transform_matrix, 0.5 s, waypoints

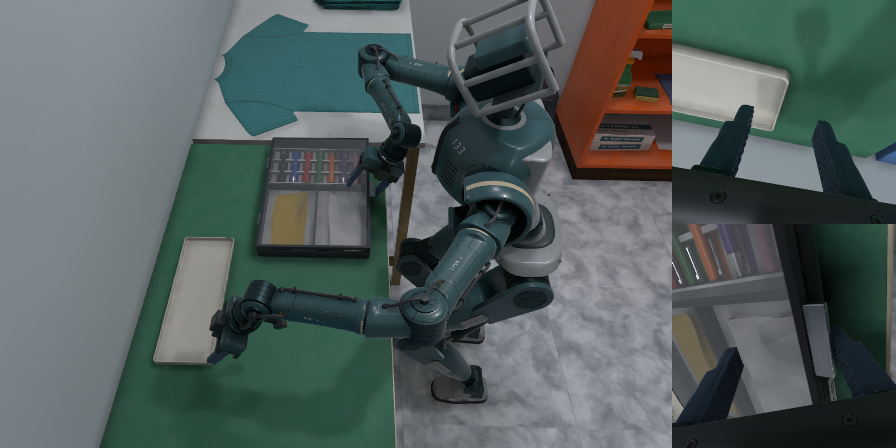R 338 -31 56, 48 6 -88, -87 -9 -48, 72. L 597 512 88, 53 5 -85, -10 99 -1, 50. Base. Camera 270 1069 1148, 9 -66 -75, -99 -13 0
right matrix: 0.110 -0.873 0.476 0.338 -0.994 -0.093 0.059 -0.031 -0.007 -0.479 -0.878 0.056; gripper: 0.072
left matrix: -0.843 -0.105 0.528 0.597 -0.093 0.994 0.049 0.512 -0.531 -0.008 -0.848 0.088; gripper: 0.050
base: 0.000 0.000 0.000

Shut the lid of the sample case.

right matrix: 0.110 -0.873 0.476 0.336 -0.994 -0.094 0.058 -0.031 -0.006 -0.480 -0.878 0.049
left matrix: -0.843 -0.104 0.528 0.597 -0.092 0.995 0.050 0.512 -0.530 -0.007 -0.848 0.088
